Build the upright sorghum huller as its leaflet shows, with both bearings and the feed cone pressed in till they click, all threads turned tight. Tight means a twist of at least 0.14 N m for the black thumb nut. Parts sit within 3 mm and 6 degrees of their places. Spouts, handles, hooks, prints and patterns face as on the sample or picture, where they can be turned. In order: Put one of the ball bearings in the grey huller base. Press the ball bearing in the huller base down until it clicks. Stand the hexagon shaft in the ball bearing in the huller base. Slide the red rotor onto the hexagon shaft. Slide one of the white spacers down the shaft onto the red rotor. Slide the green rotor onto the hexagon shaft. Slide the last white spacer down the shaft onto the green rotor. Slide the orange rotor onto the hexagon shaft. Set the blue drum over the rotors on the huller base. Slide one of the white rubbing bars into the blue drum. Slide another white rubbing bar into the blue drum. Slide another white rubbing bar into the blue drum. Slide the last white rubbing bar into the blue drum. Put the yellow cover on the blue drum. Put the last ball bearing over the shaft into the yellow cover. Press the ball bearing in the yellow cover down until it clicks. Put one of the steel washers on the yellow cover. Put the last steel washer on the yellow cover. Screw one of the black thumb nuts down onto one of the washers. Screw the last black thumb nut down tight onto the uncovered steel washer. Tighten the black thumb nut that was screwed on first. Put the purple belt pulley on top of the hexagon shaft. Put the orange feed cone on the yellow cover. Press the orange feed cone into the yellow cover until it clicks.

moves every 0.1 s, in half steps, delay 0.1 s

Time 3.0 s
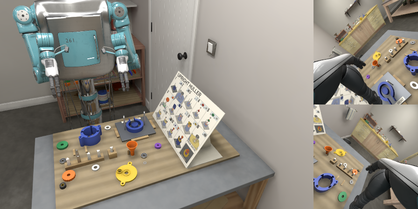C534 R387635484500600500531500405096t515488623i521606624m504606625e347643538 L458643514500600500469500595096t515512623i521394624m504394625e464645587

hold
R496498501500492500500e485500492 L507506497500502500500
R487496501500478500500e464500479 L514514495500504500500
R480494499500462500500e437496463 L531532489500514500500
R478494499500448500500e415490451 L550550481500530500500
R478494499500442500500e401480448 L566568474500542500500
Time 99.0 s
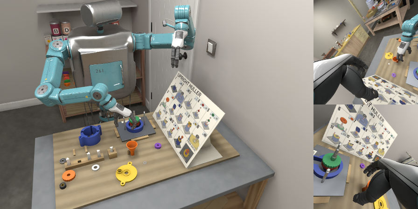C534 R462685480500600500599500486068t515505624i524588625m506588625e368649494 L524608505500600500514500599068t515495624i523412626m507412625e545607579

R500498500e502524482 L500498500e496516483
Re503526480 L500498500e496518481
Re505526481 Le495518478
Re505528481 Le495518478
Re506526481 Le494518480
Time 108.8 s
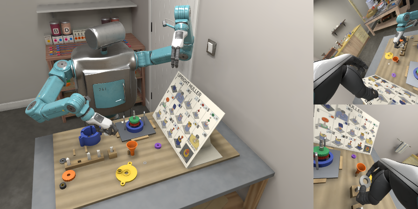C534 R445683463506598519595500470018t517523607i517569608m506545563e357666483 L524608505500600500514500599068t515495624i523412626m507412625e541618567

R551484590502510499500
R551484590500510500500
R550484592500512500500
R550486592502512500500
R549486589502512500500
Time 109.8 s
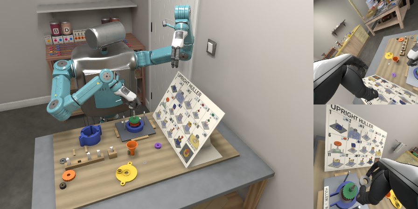C534 R470675507510598518589499454018t517523607i517569608m506545563e384663483 L524608505500600500514500599068t515495624i523412626m507412625e541618567

R507498512
R503498505
hold
R500500500
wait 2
R498512500502500500500
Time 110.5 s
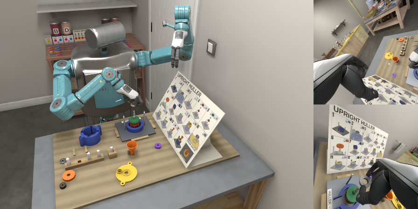C534 R472675510510598518589499454018t517523607i517569608m506545563e387663484 L524608505500600500514500599068t515495624i523412626m507412625e541618567

R498526500
R498538500502500500500
R498542500502500500500
R498536500
R500528500
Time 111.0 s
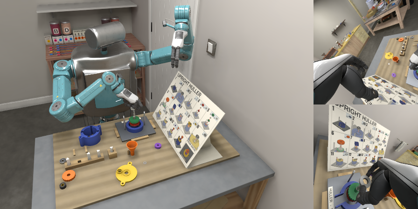C534 R471682510510598520588500453018t517523607i517569608m506545563e385667485 L524608505500600500514500599068t515495624i523412626m507412625e541618567

R500528500
R500532500
R500532500
R500530500
R500518502e492506500
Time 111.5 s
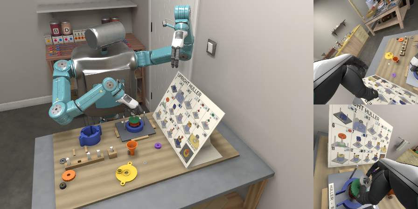C534 R471689510510598520589500453018t517523607i517569608m506545563e383672486 L524608505500600500514500599068t515495624i523412626m507412625e541618567

R500506500e497498497
hold
hold
R500500500
R500502500
R500506500
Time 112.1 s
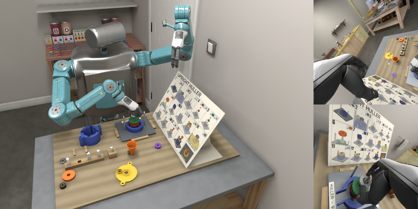C534 R471692510510598520589500453018t517523607i517569608m506545563e382673486 L524608505500600500514500599068t515495624i523412626m507412625e541618567

R500508500
R500508500
R500508502
R500510502
R500510500
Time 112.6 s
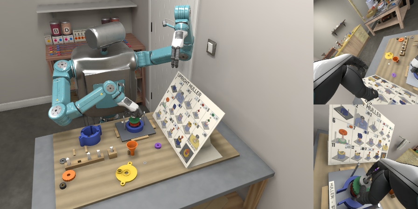C534 R471694510510598520589500453018t517523607i517569608m506545563e382674486 L524608505500600500514500599068t515495624i523412626m507412625e541618567

R500508500
R500508500
R500510500
R500510500t499502499i501494497
R500510500
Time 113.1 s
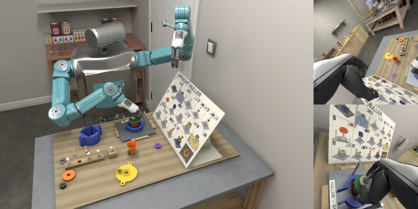C534 R471696510510598520589500454018t517523607i517569608m506545563e381675487 L524608505500600500514500599068t515495624i523412626m507412625e541618567

R500508500
R500506500
R500504500
hold
hold
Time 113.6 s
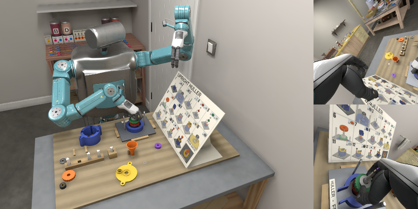C534 R471698510510598520589500453018t517523607i517568607m506545563e380676487 L524608505500600500514500599068t515495624i523412626m507412625e541618567

Rt499502499i500496499
Rt500501500i500499500
Rt500499500i500501500
Rt500498500i500501500
Rt500497500i500501500
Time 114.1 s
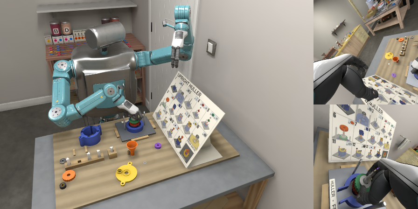C534 R471698510510598520589501453020t517523607i517570608m506545563e380676487 L524608505500600500514500599068t515495624i523412626m507412625e541618567

Rt500497500i500502500
Rt499495500i499506500m500500502
Rt499497500i499505500m500499506
Rm500498507
Rt500501500m500499507
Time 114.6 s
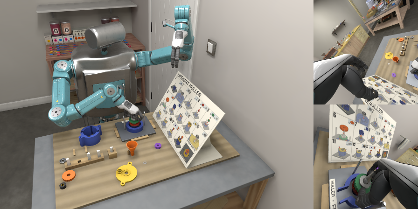C534 R471698510510598520589500453027t516517607i516575608m506544567e380677487 L524608505500600500514500599068t515495624i523412626m507412625e541618567

Rm500500505
hold
R500498500m500501502
R500490500
R498478500m500500501
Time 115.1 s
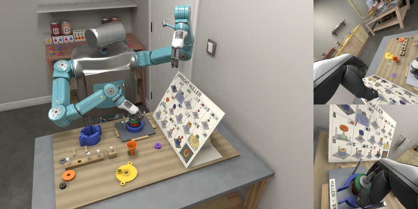C534 R471698510510598520588501453026t516518607i516576608m506544574e380676487 L524608505500600500514500599068t515495624i523412626m507412625e541618567

R492460490
R483446477
R476442470
R475444467
R479458475
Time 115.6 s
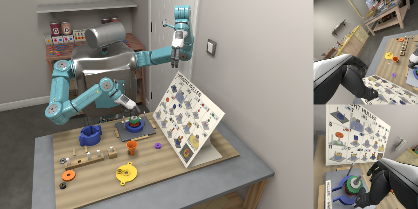C534 R467686506510598520588500453026t516518607i516576608m506543574e379671484 L524608505500600500514500599068t515495624i523412626m507412625e541618567

R487474485
R494488492
hold
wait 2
Rt500499501i500501502m500500501
Rt501495508i500507510m499501512
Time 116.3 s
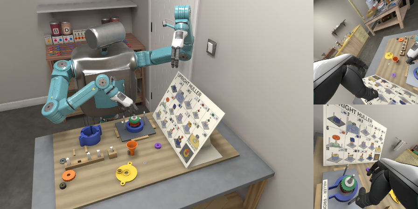C534 R465681503510598520589500453026t516518607i516576608m506543574e377667483 L524608505500600500514500599068t515495624i523412626m507412625e541618567

Rt502485515i501518516m499514534
Rt499476515i505525513m499537546
Rt498477508i506518506m501557536
Rt500485501m501543517
Rt499493499i504504500m501526502
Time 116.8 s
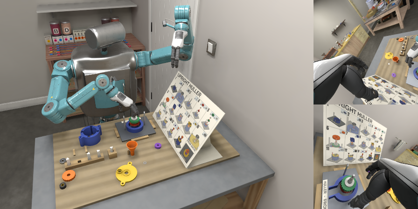C534 R465681503510598520589500453087t516493624i521603625m505587625e377667483 L524608505500600500514500599068t515495624i523412626m507412625e541618567

Rm501513499
hold
Rm500504500
Ri500498501m500498500
R496502493t500505501i500490501m500492500
R486502480t500511501i500486501m500487500
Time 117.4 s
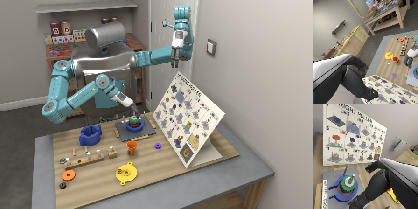C534 R465681503510598520589500453096t515488623i524606624m506606625e377667483 L524608505500600500514500599068t515495624i523412626m507412625e541618567

R470506460500498500500t500508501i500493500m500494500
R451510437498496501500t500506500i500496499m500494500
R437512419495492503500i500501500m500499500
R429512409493488503500t500504500i500497500m500497500e417492503
R427512407491486502500i500499500
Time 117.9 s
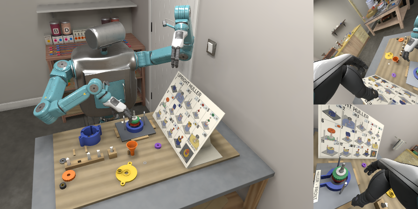C534 R455683490508598518590501456080t515499624i524593625m506594625e365668483 L524608505500600500514500599068t515495624i523412626m507412625e541618567

R426512405491488502500t500504500i500497500m500498500
R426514405491488504500t500501500i500501500
R426514405491486504500i500501500
R426514405491486502500t500499500
R424514404491488502500
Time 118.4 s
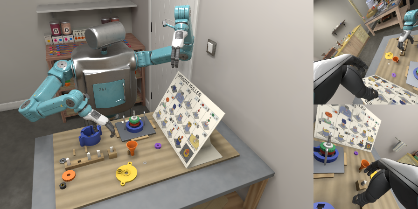C534 R436686465504599512594500467075t515502624i524592625m506592625e347666485 L524608505500600500514500599068t515495624i523412626m507412625e541618567

R423516406491488504500
R425516407491486504500
R427522407491486502500
R429530407491486502500
R435546417491488502500
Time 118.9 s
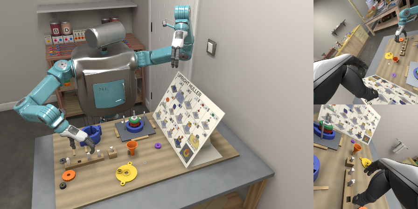C534 R416691441502600505598500479075t515502624i524592625m506592625e342665487 L524608505500600500514500599068t515495624i523412626m507412625e541618567

R446560432491490502500
R461562454493494503500
R479554475
R492536490
R499520496498500500500
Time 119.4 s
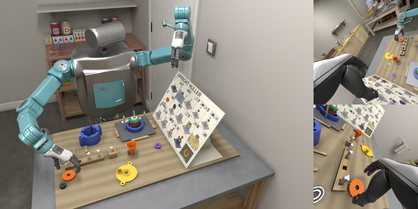C534 R403704425500600500599500486075t515502624i524592625m506592625e345667486 L524608505500600500514500599068t515495624i523412626m507412625e541618567

R500508500
R500504500
hold
hold
hold
R500508500t500503500i500496500m500496500
